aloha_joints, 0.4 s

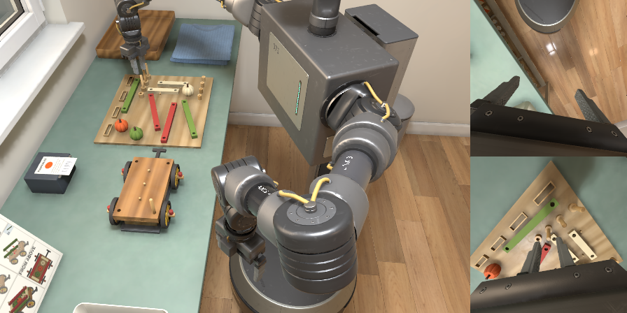R joints 103 70 -128 69 -68 13 -36, 439 -674 881, 0 0 -100, -81 -59 0, 30. L joints 114 45 -126 140 -65 -3 -157, 365 298 940, 0 0 -100, -41 91 0, 110. Torso joints 742. Base. Camera 527 727 1761, -23 -65 -72, -94 34 0
[1.982, 0.784, -2.201, 2.440, -1.136, -0.058, -2.743, 1.00, 1.800, 1.217, -2.228, 1.200, -1.185, 0.231, -0.630, 0.27, 0.742, 0.000, 0.000, 0.000]

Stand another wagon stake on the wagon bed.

[2.009, 0.786, -2.194, 2.449, -1.142, -0.030, -2.734, 1.00, 1.748, 1.210, -2.208, 1.181, -1.154, 0.233, -0.633, 0.27, 0.732, 0.000, 0.000, 0.000]
